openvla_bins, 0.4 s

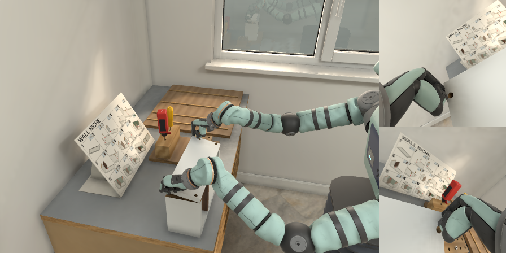R 20 49 1292, -26 83 49, -69 -52 51, 0, tips 18 37 67, 14 43 105, 5 37 63. L -66 216 1022, -18 68 71, 98 22 4, 0, tips 18 -37 67, 14 -42 105, 5 -37 63. Base. Camera 912, -2 -85 -52

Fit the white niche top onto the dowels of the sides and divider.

128 132 130 128 128 128 0 128 128 128 128 128 128 128 128 128 128 131 130 128 128 128 0 128 128 128 128 128 128 128 128 128 128 128 128
